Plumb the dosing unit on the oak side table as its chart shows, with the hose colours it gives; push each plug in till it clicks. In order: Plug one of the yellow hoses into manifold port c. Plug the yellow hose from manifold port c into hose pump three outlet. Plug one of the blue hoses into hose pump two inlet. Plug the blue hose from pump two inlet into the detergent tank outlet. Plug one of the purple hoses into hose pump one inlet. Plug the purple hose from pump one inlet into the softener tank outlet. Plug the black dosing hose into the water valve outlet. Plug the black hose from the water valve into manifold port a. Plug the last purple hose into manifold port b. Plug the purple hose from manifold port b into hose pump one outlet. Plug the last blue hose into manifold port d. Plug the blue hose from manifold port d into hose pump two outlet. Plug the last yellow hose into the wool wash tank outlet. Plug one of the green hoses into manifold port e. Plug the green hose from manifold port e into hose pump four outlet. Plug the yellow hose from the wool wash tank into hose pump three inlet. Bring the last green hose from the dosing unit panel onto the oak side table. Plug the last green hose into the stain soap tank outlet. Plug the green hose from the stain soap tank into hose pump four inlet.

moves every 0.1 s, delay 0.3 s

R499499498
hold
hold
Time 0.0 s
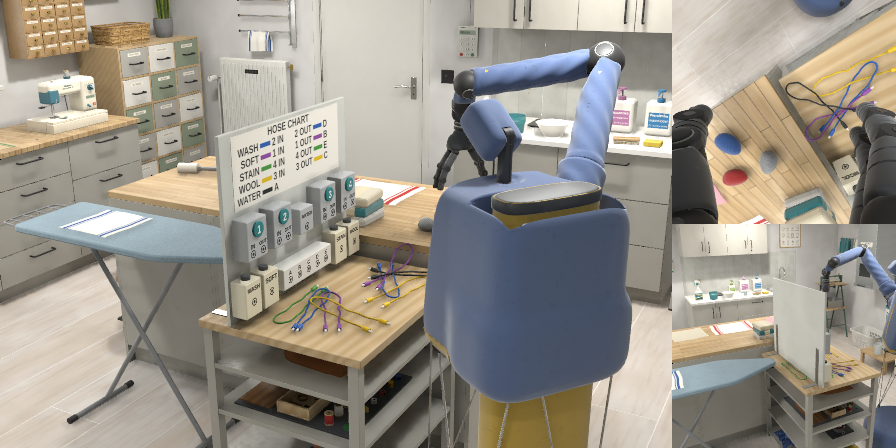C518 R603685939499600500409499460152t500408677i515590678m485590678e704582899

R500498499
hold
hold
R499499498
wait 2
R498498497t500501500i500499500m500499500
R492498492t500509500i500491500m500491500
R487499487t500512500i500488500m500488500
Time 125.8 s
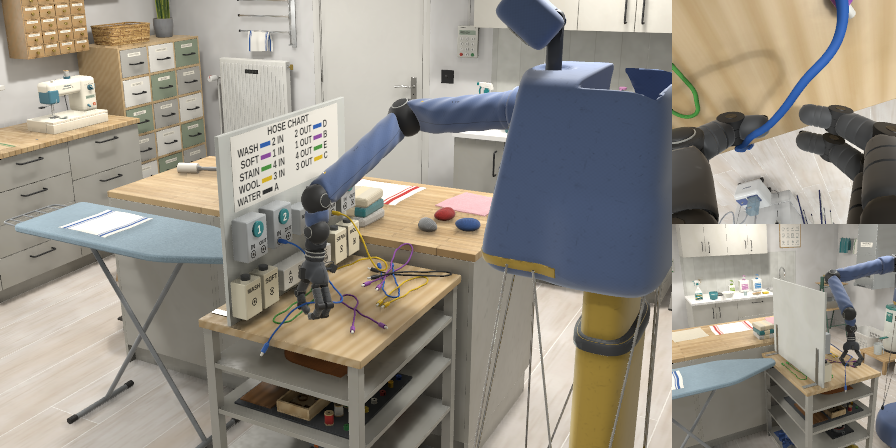C518 R474758828490599491556498417026t500475659i515524660m485524660e553623900

R511492516502493500500
R515492522502491499500
R516494523502491499500
R515499523502491499500
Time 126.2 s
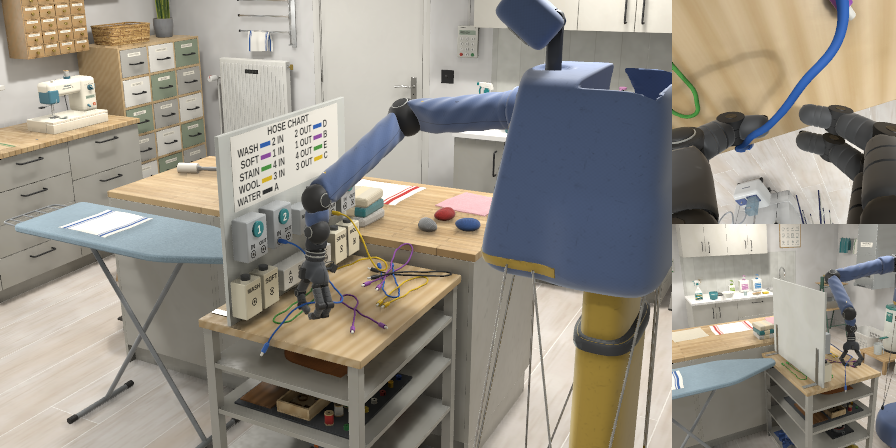C518 R475757830490599491559499419026t500475659i515524660m485524660e555621903

R515504524502491499500e508493509
R515507524502491498500e508495508
R514508522502491498500e509499508
R512512517501493499500e509504507
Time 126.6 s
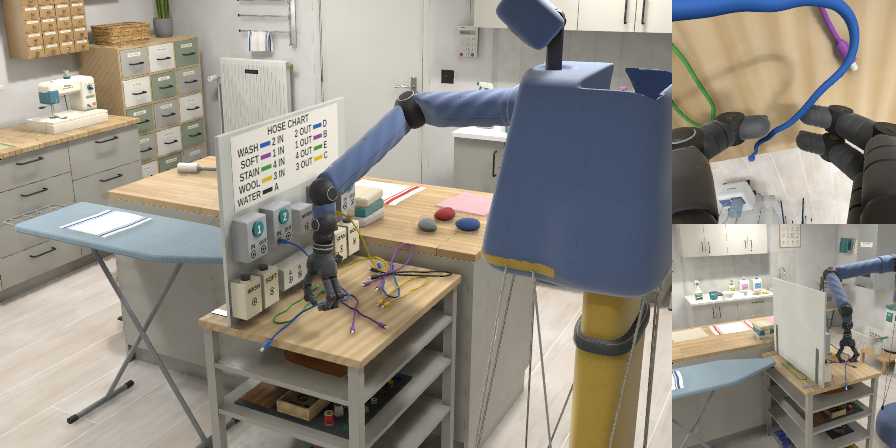C518 R482756841492599493569500428026t500475659i515524660m485524660e560617908

R508516512501496500500
R505517507501498500500
R503516502
R501509499
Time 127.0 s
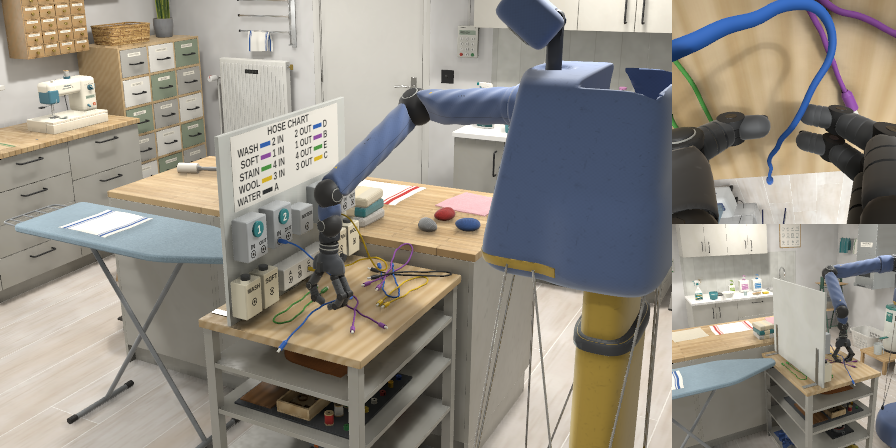C518 R487761850495600494577500436027t500475659i515524660m485524660e563617911

R500502498500500500500
R500498499
hold
hold
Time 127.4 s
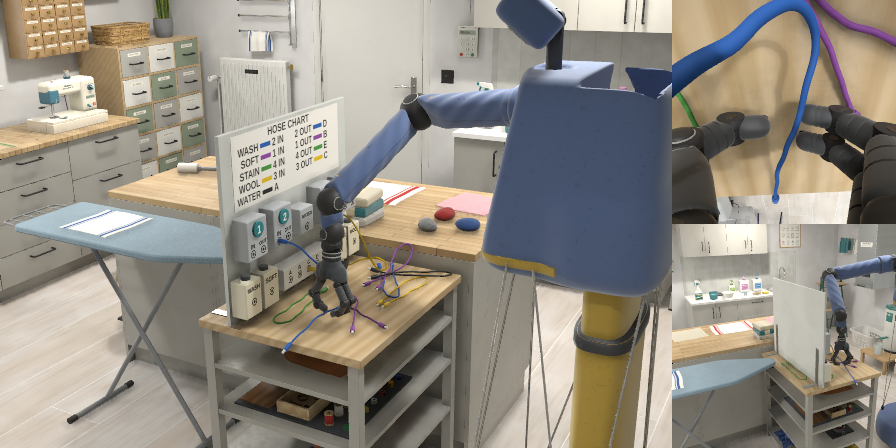C518 R488767851495600494578500437027t500475659i515524660m485524660e563621911

hold
R503501489502498498500
R502504479504496497500
R490501469504495497500
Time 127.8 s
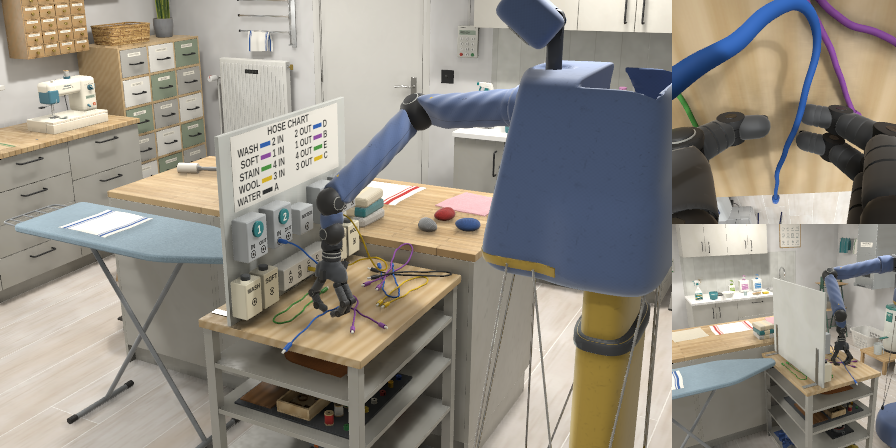C518 R488767852495600494578500437027t500475659i515524660m485524660e564620911

R476495464504496498500e464500463
R467490461e463498460
R466489462501499499500
R473491469
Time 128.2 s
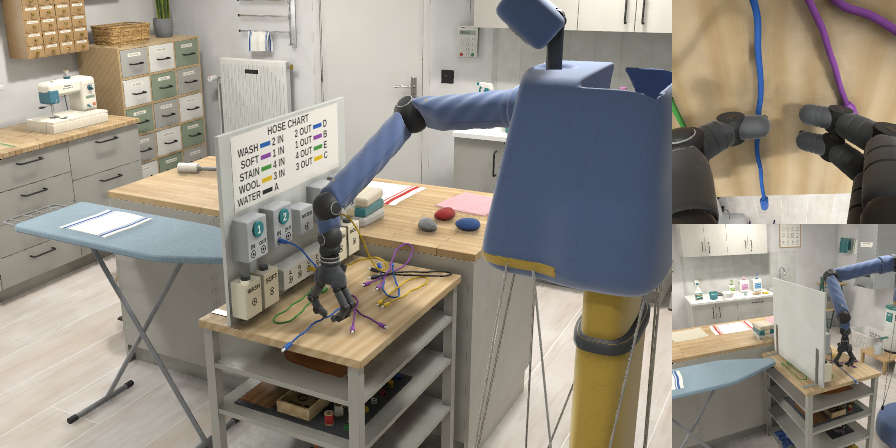C518 R486768842499600498581500442027t500475659i515524660m485524660e552621900

R481493478
R491496489
R497497495
hold
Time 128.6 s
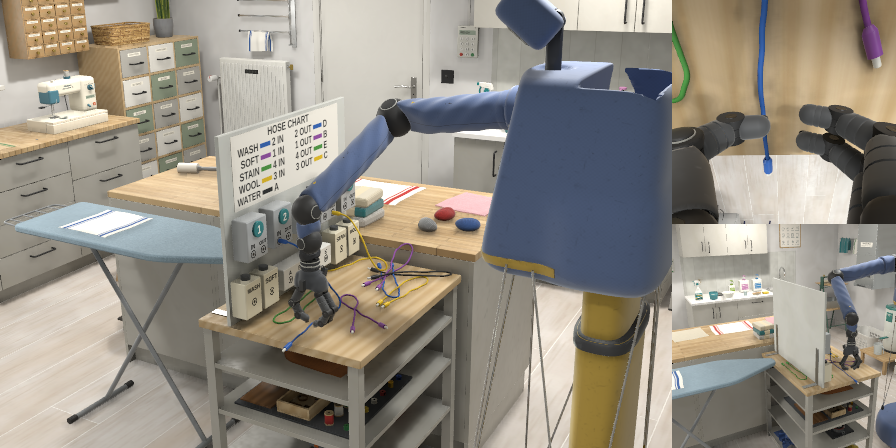C518 R473764828500600500582499443027t500475659i515524660m485524660e542621887

hold
hold
hold
hold
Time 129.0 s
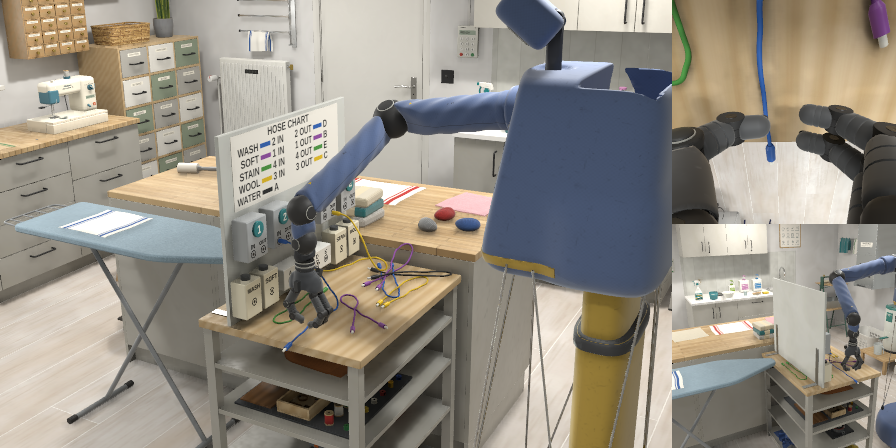C518 R471764826500600500582500443027t500475659i515524660m485524660e541621886

hold
hold
hold
R491506498501496501500
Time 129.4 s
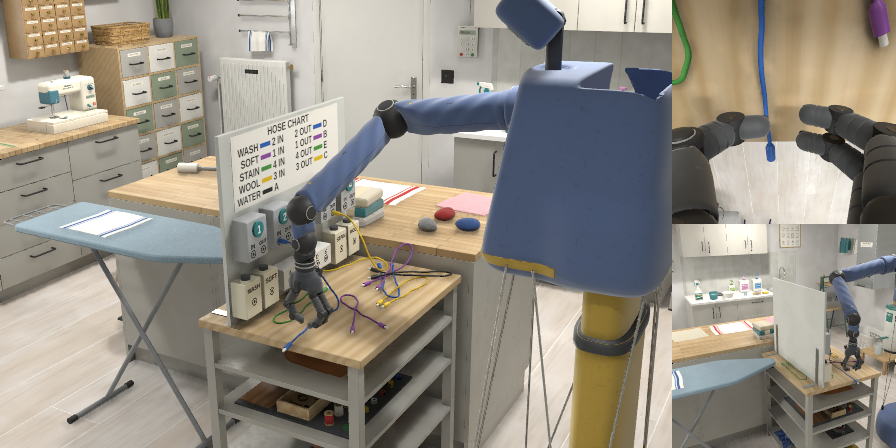C518 R471764826500600500582500443027t500475659i515524660m485524660e541621886

R483514496502492501500t500505497i500495498m500495498
R481518495501491501500t500503500i500496500m500496500
R484519496501493501500t500505498i500496498m500496498
R491517498501496501500t500511495i500491496m500491496
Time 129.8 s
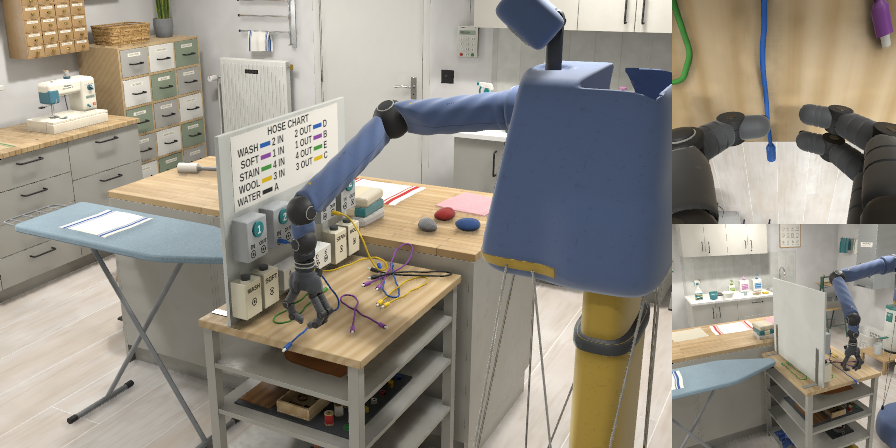C518 R469766826499600500584501446026t500475659i515524660m485524660e539622882

R498513498t500499500i500499500m500499500
R501506499t500504499i500494499m500495499
R501502499t500495504i500504503m500504503
hold
